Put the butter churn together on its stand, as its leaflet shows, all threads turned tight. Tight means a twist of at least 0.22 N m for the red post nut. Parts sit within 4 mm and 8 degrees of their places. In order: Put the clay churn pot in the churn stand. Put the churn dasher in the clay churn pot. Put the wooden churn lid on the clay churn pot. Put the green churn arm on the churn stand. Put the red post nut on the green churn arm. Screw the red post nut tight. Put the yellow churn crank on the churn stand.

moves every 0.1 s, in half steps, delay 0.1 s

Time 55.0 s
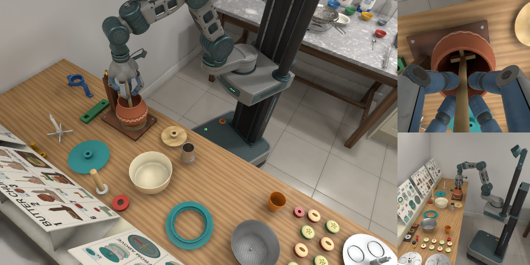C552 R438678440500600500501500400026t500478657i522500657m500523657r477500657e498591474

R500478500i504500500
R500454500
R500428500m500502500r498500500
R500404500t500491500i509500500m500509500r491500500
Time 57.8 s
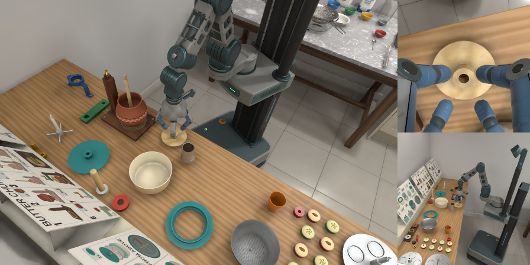C552 R485708422500600500498500400050t500465657i535500657m500534657r466500658e515589460

hold
R500512500
R499526502
R499538502
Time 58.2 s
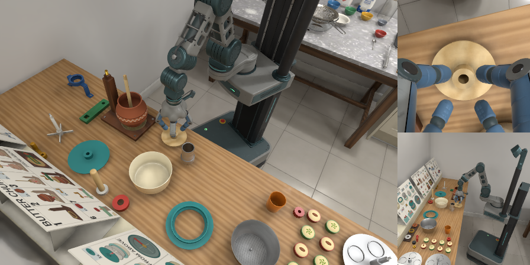C552 R485711422500600500498500400050t500465657i535500657m500534657r466500658e514590458

R498540499r501500500
R498532499t500504499i495500499m500495499r506500498
R500522500t500505500i496500500m500496500r505500500
Rt500511500i489500500m500490500r505500500
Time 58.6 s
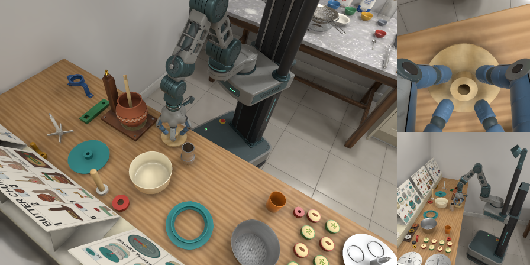C552 R484718422500600500498500400044t500468657i532500657m500532657r470500657e510593454

R500504500t500504501i496500501m500497501r503500501
R500500500t500505500i496500500m500496500r504500500
Rt500500499i500500499m500496500r505500500
Rt500503499i496500499m500496499r503500499
Rt500506498i491500497m500493497r506500497
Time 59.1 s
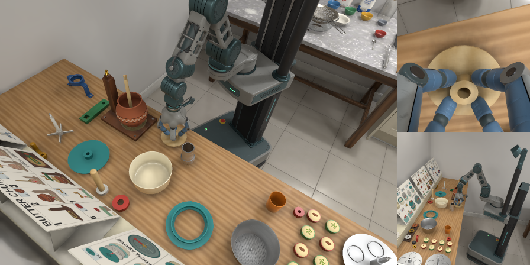C552 R485718422500600500498500400034t500474657i527500657m500527658r474500658e510593454

Rm500493497r506500497
Rt500506497i491500496m500492496r508500496
Rt500506498
Rr507500497
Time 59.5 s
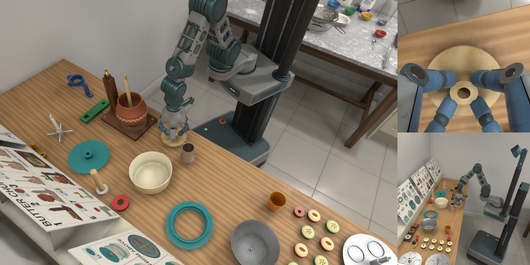C552 R485718422500600500498500400031t500475657i525500657m500526657r475500657e510593454

Rt500505498i492500497m500492497
hold
R500498500
R500484500
